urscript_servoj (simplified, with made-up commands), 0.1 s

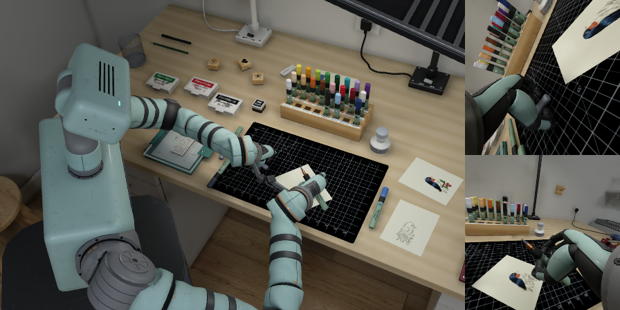R joints 61 36 -59 101 34 -50 104, 561 43 94, 10 63 -77, 97 9 21, 4, tips 14 27 90, 17 50 91, 5 38 53. L joints 41 38 -45 111 63 -140 131, 480 211 1, -10 18 -98, -87 -50 0, 16, tips 14 -20 90, 14 -59 91, 5 -37 63. Torso joints 187. Camera 239 -739 1195, 11 65 -75, 96 -27 -10
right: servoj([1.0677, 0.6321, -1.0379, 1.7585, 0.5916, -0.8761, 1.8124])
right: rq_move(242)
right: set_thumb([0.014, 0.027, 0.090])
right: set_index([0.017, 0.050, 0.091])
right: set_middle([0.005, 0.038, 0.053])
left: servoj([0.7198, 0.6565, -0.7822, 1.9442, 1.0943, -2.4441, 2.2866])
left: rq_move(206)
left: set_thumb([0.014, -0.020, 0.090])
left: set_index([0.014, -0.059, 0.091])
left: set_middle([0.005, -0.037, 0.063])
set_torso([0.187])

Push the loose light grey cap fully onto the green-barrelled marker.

right: servoj([1.0693, 0.6319, -1.0380, 1.7574, 0.5931, -0.8762, 1.8119])
right: rq_move(255)
right: set_thumb([0.016, 0.039, 0.085])
right: set_index([0.017, 0.039, 0.085])
left: servoj([0.7203, 0.6575, -0.7860, 1.9388, 1.0907, -2.4332, 2.2818])
left: rq_move(213)
left: set_thumb([0.014, -0.023, 0.090])
left: set_index([0.014, -0.057, 0.092])
